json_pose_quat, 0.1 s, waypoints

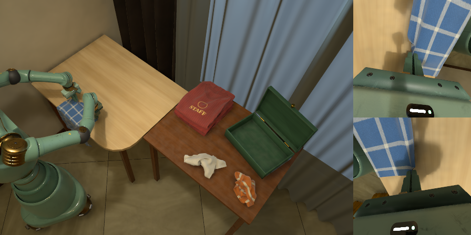R 527 -84 42, 0 7 -100, 100 0 0, 2. L 526 127 41, 0 -7 -100, -100 0 0, 2. Base. Camera 99 -1120 1615, 41 34 -84, 66 -75 2
{"right": {"position": [0.527, -0.084, 0.042], "rotation": [0.026, -0.705, -0.708, -0.026], "gripper": 0.002}, "left": {"position": [0.526, 0.127, 0.041], "rotation": [0.025, 0.707, -0.706, 0.024], "gripper": 0.002}, "base": [0.000, 0.000, 0.000]}

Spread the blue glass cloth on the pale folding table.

{"right": {"position": [0.526, -0.085, 0.042], "rotation": [0.025, -0.705, -0.708, -0.024], "gripper": 0.000}, "left": {"rotation": [0.024, 0.707, -0.707, 0.023], "gripper": 0.001}, "base": [0.026, 0.000, 0.000]}
